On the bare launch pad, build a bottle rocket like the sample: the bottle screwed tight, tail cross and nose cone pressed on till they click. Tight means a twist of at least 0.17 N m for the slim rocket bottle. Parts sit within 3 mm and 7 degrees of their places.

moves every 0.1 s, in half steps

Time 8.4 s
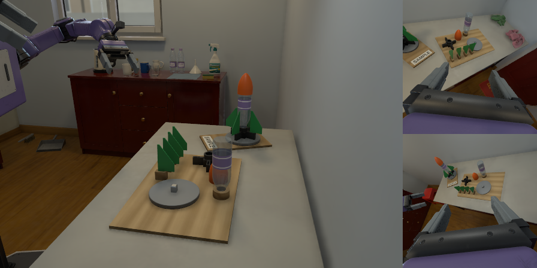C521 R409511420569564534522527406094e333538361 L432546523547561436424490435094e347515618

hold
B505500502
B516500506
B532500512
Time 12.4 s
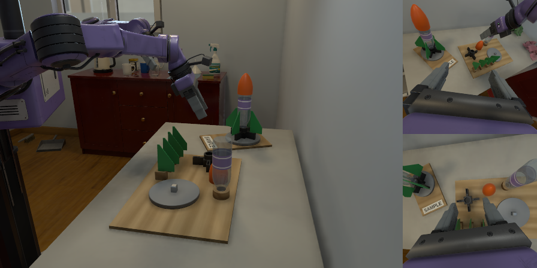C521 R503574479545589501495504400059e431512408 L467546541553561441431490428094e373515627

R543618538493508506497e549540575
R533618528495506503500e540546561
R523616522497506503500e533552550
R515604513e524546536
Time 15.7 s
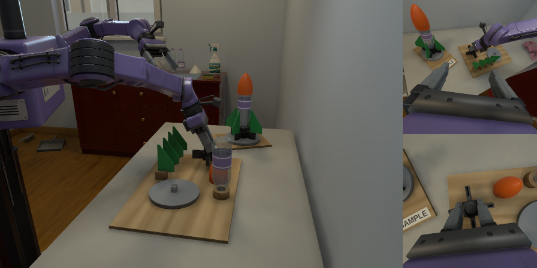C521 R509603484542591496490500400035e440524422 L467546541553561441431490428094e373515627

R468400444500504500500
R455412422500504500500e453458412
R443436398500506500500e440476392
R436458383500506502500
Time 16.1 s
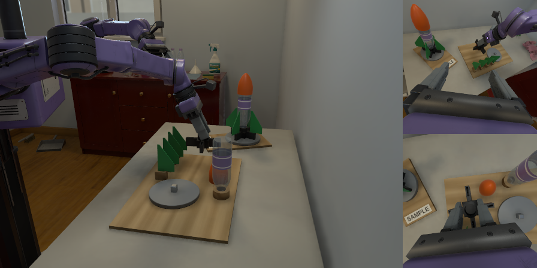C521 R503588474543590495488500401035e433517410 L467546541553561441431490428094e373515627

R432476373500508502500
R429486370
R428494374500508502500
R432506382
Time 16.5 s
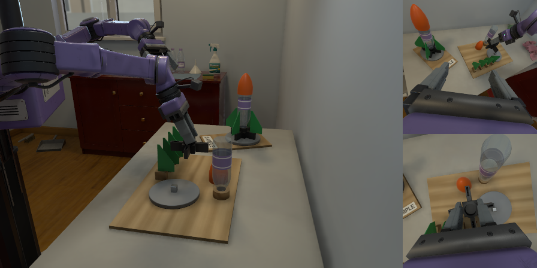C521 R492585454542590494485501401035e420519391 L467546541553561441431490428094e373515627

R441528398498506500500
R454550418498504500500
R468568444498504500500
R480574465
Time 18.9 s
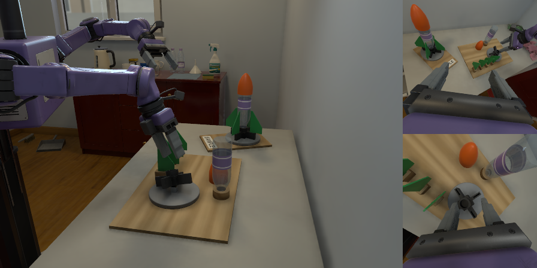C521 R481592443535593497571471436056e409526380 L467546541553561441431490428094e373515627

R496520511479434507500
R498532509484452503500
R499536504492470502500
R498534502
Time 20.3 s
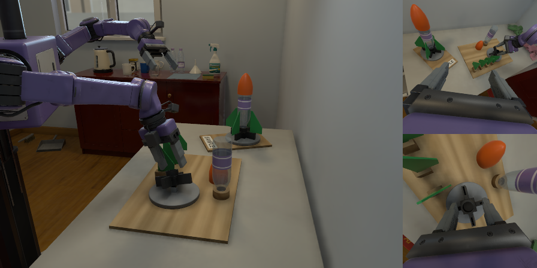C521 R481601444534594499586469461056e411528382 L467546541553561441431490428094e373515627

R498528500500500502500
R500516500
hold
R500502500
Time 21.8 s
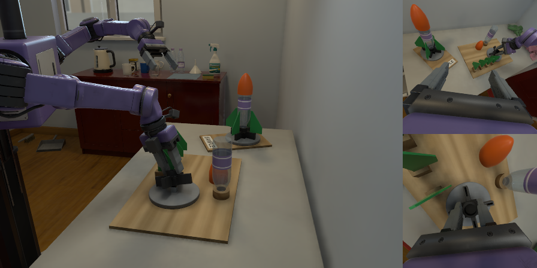C521 R481605444533594499587470461035e412528382 L467546541553561441431490428094e373515627

R500480500
R500458500
R500440500500504500500
R500434500504512499500
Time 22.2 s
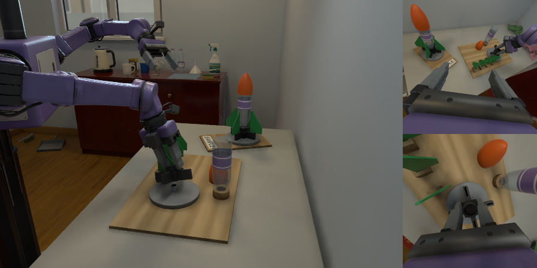C521 R481600444533594500587470460035e411527382 L467546541553561441431490428094e373515627

R500440498506524499500
R503460493512542497500
R504478489516560497500e495500497
R505494487522574495500
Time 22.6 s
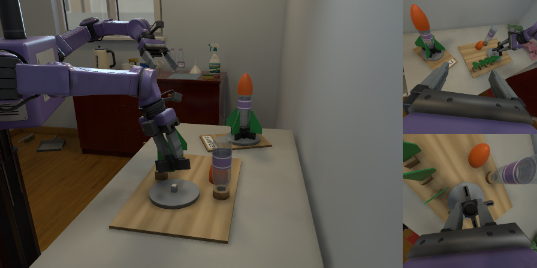C521 R481592444534594498577471443035e410526381 L467546541553561441431490428094e373515627

R505500485523584493500
R507502484525588493500
R505504485525590491500
R507504484527590490500
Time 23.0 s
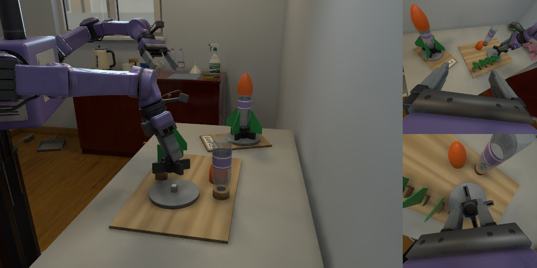C521 R482593441535593495542479412035e410526381 L467546541553561441431490428094e373515627

R505506485527588490500
R505504485527586490500
R505508485527580490500e497506497
R503518487521566492500
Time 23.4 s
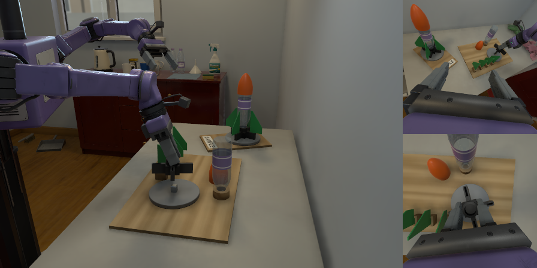C521 R483593439537593491496492400035e410525381 L467546541553561441431490428094e373515627

R502532491517550492500
R501536496509530496500
R500534498
R500522500
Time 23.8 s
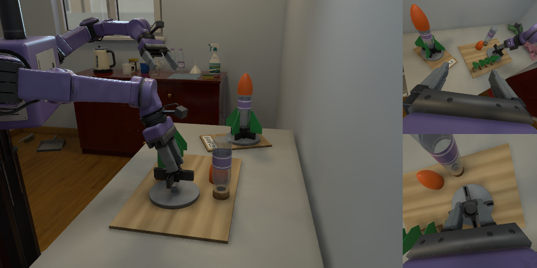C521 R483598438537592489474500404035e410527381 L467546541553561441431490428094e373515627

hold
hold
hold
hold
R500506498
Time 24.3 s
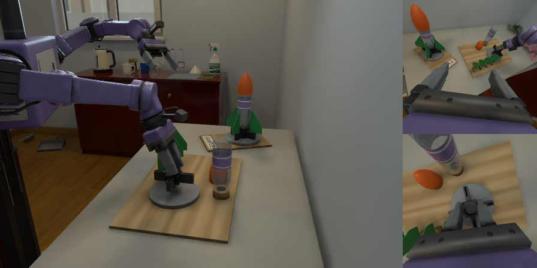C521 R483600438537592489473500404035e411527381 L467546541553561441431490428094e373515627

R500514498
R500526498
R500534500
R500538500
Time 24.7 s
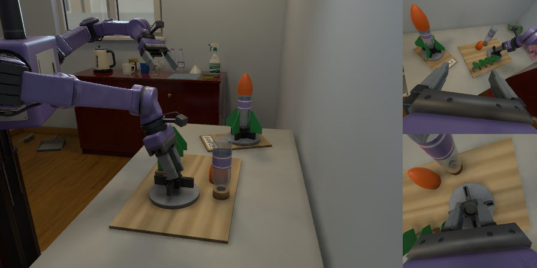C521 R483604437537592489473500404035e411527382 L467546541553561441431490428094e373515627

R498536500
R498534500
R498530500
R500528500
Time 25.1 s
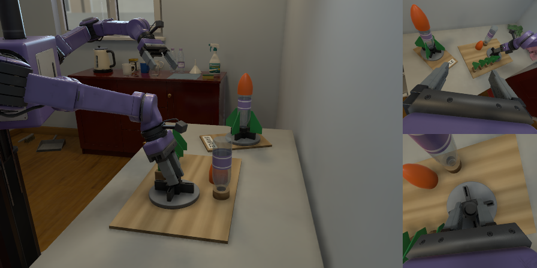C521 R483608437538592489473500404035e413528383 L467546541553561441431490428094e373515627

R500532498
R500534498
R500532498
R500526498501500504500
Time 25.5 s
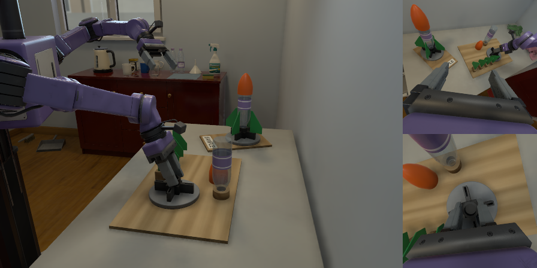C521 R483608437539591489473500404035e413528383 L466546541553560441431490428094e373515627

R500520498
R500510498
R500502498
R500496498
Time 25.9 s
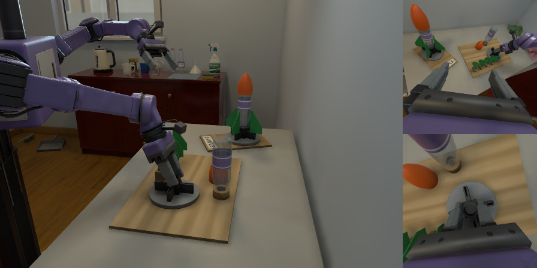C521 R483608437538592489473500404035e413528383 L467546541553561441431490428094e373515627

R500492498
hold
hold
R500490500500500500500
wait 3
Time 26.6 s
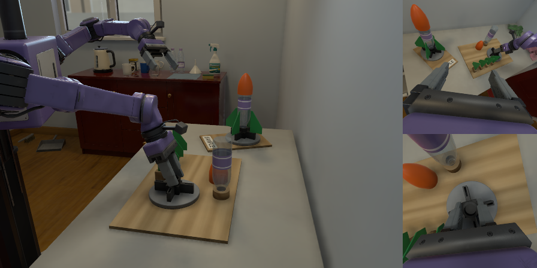C521 R483608437537592489473500404035e413528383 L467546541553561441431490428094e373515627

R500492500500500500515
hold
hold
hold
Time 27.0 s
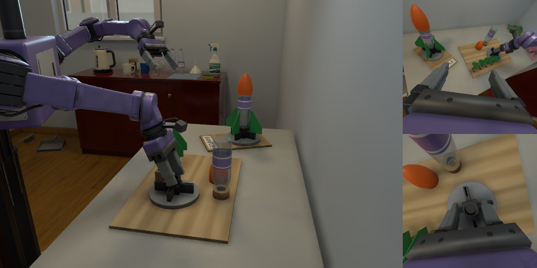C521 R483607437538592489473500404050e412528382 L467546541553561441431490428094e373515627

R500500500
R500494500
R500482500
R500464500
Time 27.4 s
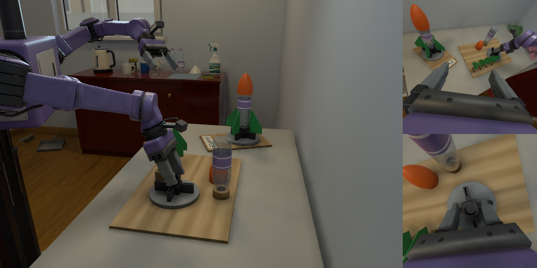C521 R483606437537592489473500404050e412527382 L467546541553561441431490428094e373515627

R500446500e486498491
R497424505
R492410512500498500493
R484404530500496500500
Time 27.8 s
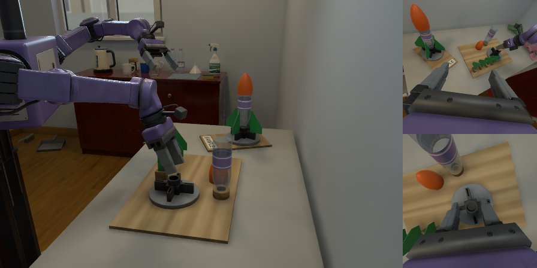C521 R483596438538592490473500404043e410526381 L467546541553561441431490428094e373515627

R476412548500494500492
R464430571500492500500
R457448587500490500494
R456466589500490500500
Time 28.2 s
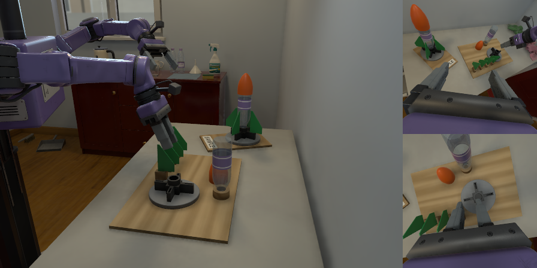C521 R478584447538592491477500403029e411521383 L467546541553561441431490428094e373515627

R458480583498490500497e534468534
R467502564500492502500
R477518546500494502500
R487530525
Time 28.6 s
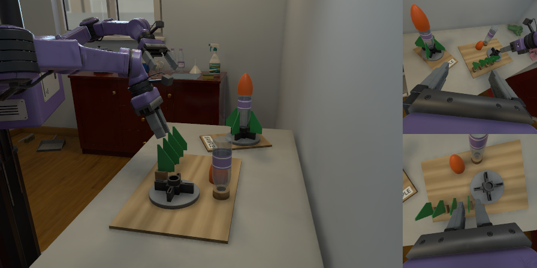C521 R473582459538592493482500402026e416517388 L467546541553561441431490428094e373515627

R495528513
R497520505
hold
hold
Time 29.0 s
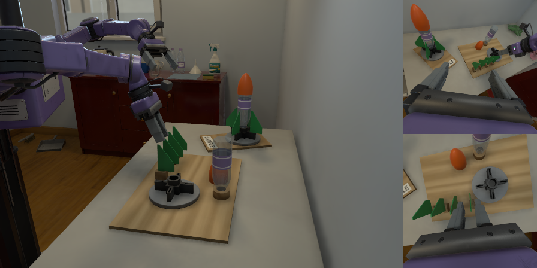C521 R472586460538592493482500402026e418517389 L467546541553561441431490428094e373515627

hold
R500506500
R500516500
R498534500
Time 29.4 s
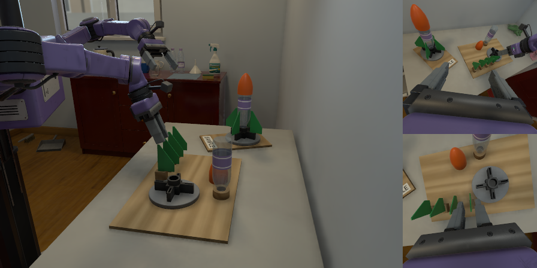C521 R472587460538592493482500402026e418517389 L467546541553561441431490428094e373515627

R498548500500502500500
R498556500
R500554500
R500544500
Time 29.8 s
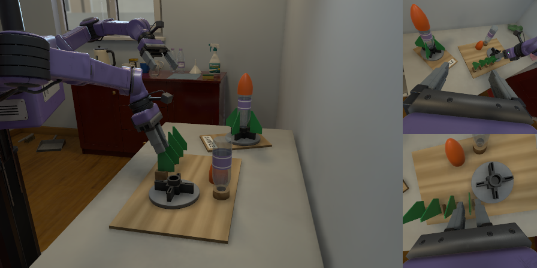C521 R472596460538592493481500402026e420519390 L467546541553561441431490428094e373515627

R500534500
hold
hold
hold
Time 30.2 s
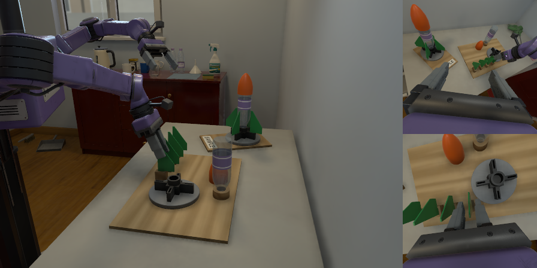C521 R472599460538592493481500402026e421520391 L467546541553561441431490428094e373515627

R498500500500500500474
hold
hold
R500500500
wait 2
R500492500
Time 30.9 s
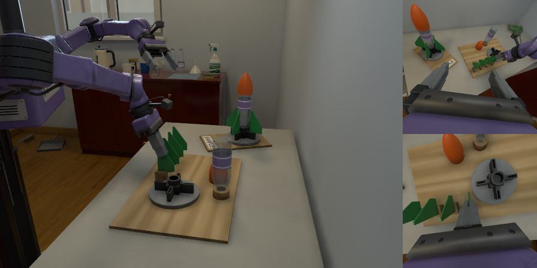C521 R472599460538592493481500402002e421520391 L467546541553561441431490428094e373515627

R500482500
R500462500
R500444500e486490491
R499430496500504500500
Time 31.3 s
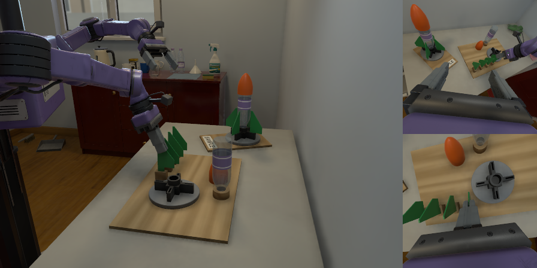C521 R472595460538592493481500402002e420519390 L467546541553561441431490428094e373515627

R500426492502510502500
R504438481503522503500
R508456472506536507500
R511476457506554511500
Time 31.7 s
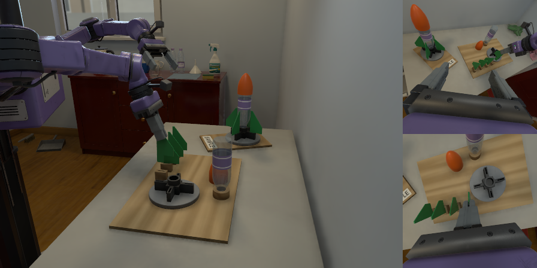C521 R472584458536593491472501404002e417516389 L467546541553561441431490428094e373515627

R511488447507570513500
R513494438504580511500
R513496434502586510500e504484511
R514496434500586508500e507484513
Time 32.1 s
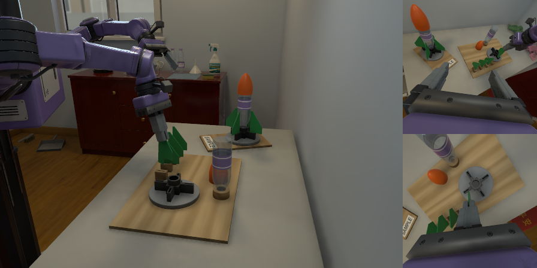C521 R474583449524595482437502422002e416513390 L467546541553561441431490428094e373515627

R514496434497588507500e507482515
R514496434495588505500e508476519
R514494434490588502500e509474523
R514492434487586499500
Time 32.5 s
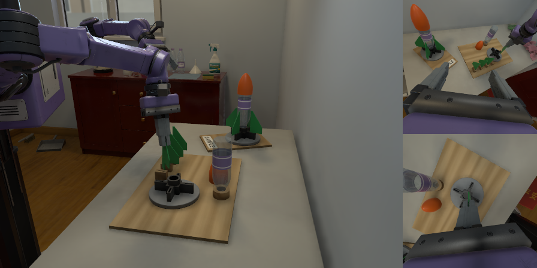C521 R476582439510596472408498461002e417510392 L467546541553561441431490428094e373515627

R513494434485584497500
R512498440485576495500
R510504449485564495500
R508518461487548497500
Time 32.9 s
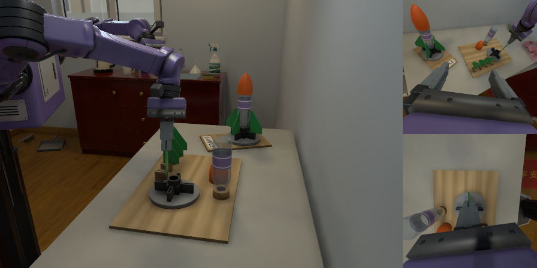C521 R478582429497593463400498503002e419506397 L467546541553561441431490428094e373515627

R505534474489532498500
R503538485494518499500e516514509
R501534494498508498500
R500522498
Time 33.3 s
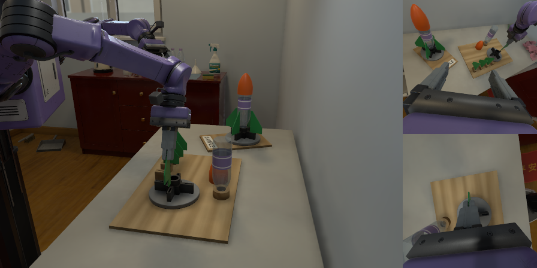C521 R479587426492591459402500517002e422507399 L467546541553561441431490428094e373515627

hold
hold
hold
hold
hold
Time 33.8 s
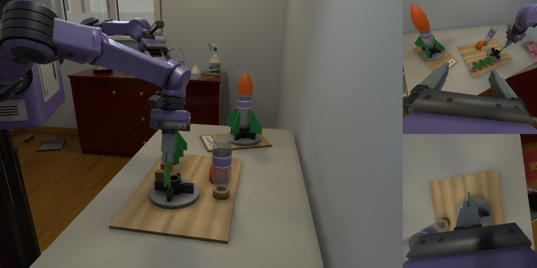C521 R479588426493591460402500518002e422508399 L467546541553561441431490428094e373515627

R502500502
hold
R502504502
R500506502
R500510500
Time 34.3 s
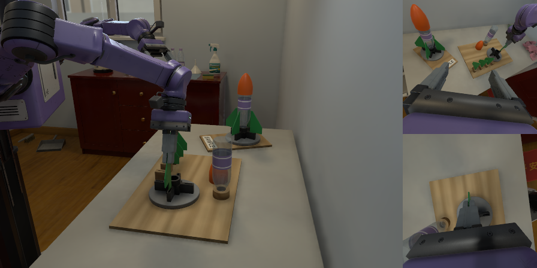C521 R479589426493591460402500518002e422508399 L467546541553561441431490428094e373515627

R500510500
R500512500
R500510500
R500508500
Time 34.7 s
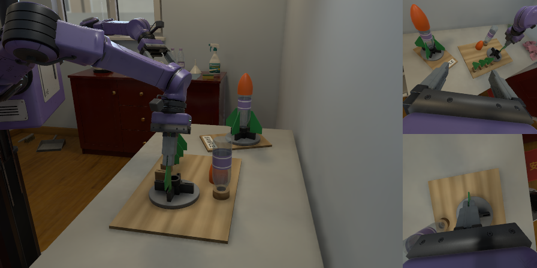C521 R479591426493591460402500518002e423509399 L467546541553561441431490428094e373515627

hold
hold
hold
R500504500
R500510500
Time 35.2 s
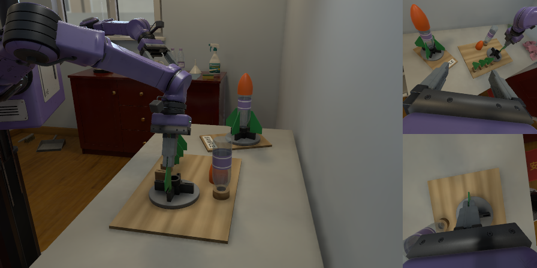C521 R479591426493591460402500518002e423509399 L467546541553561441431490428094e373515627

R500518498
R500524498
R500524498
R500520498500500500520
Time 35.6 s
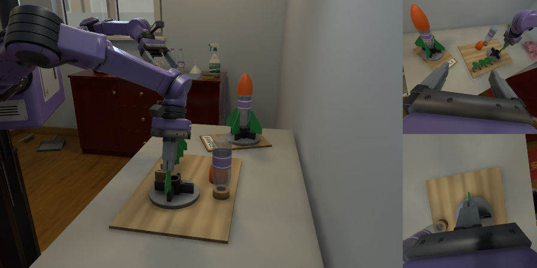C521 R479594426493591460402500518002e424510400 L467546541553561441431490428094e373515627

R500512498
hold
hold
hold
hold
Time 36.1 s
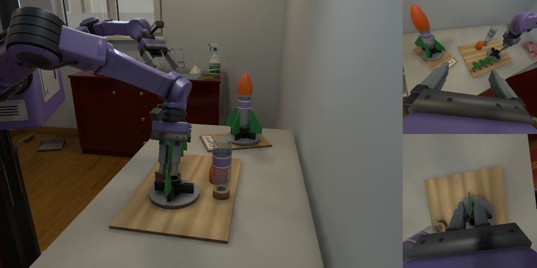C521 R479596425493591460402500518022e424510400 L467546541553561441431490428094e373515627

R500492500
R500482500
R500460500
R498442502e487482495
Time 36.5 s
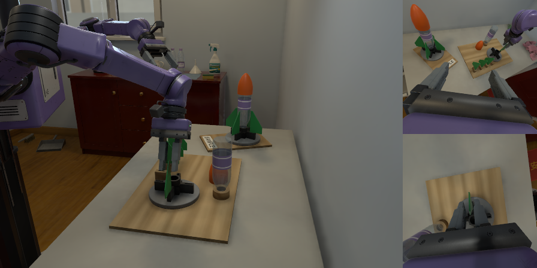C521 R479593425493591460402500518022e423509399 L467546541553561441431490428094e373515627

R499426504500498500500
R497420507502496502500
R497430517505486505500
R496448529508476510500
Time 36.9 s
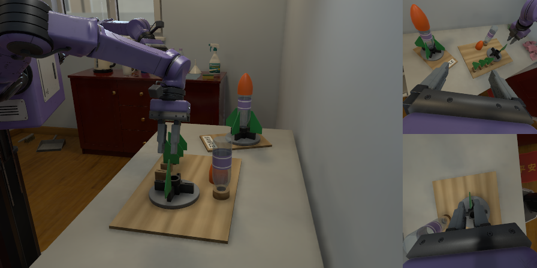C521 R479581427494592461401499514022e420505398 L467546541553561441431490428094e373515627

R494472546514460516500
R491488561518448519500
R489498572521438520500e510518498
R488502576522434518500
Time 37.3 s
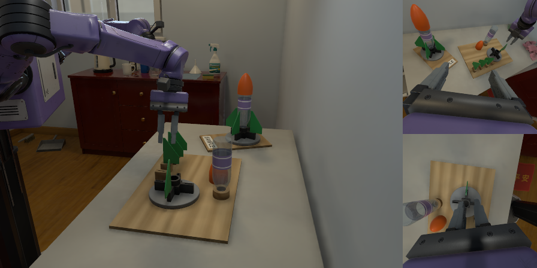C521 R478579436494595468402489486022e421505399 L467546541553561441431490428094e373515627

R488504578522432518500
R488504578524430515503
R488502578523430513500
R488502578523430511500
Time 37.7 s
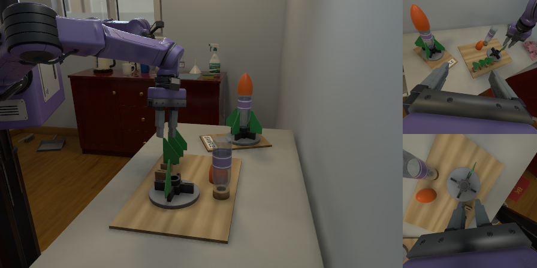C521 R476579449496597478416485448025e423508399 L467546541553561441431490428094e373515627

R488502578522430510500e515524505
R488502578522428510500
R488502578522428508500
R488502578522428506500
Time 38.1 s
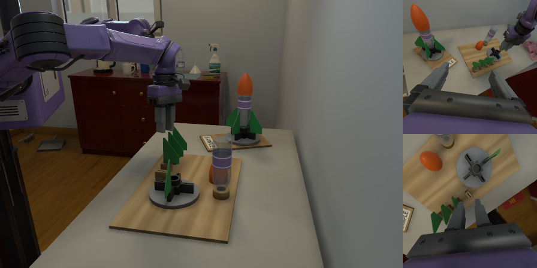C521 R474580461498599488443489419025e425512400 L467546541553561441431490428094e373515627

R488502576521432502500
R489506572518436500500
R492518557516448499500
R495530542512462499500
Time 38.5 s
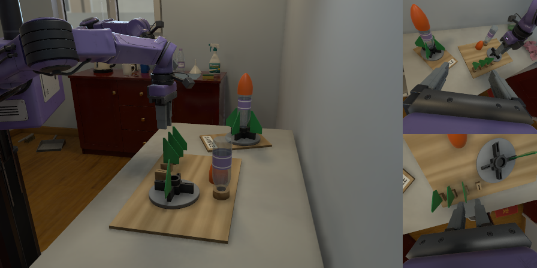C521 R472581472500600498473498404025e428514403 L467546541553561441431490428094e373515627

R497536523508478500500e513528503
R499532513e508524498
R499522504502496500500
hold
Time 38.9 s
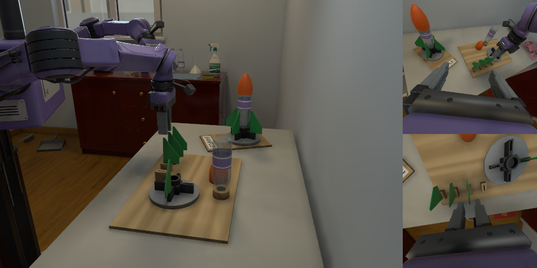C521 R472586474500600500480500402025e430518403 L467546541553561441431490428094e373515627

hold
hold
R498508500
R498516500
R498534500
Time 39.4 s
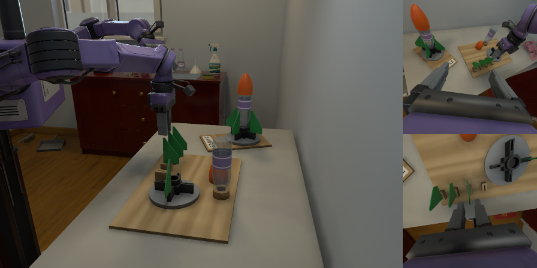C521 R472587474500600500480500402025e430518403 L467546541553561441431490428094e373515627

R498548500500498500500
R498556500
R500554500
R500546500
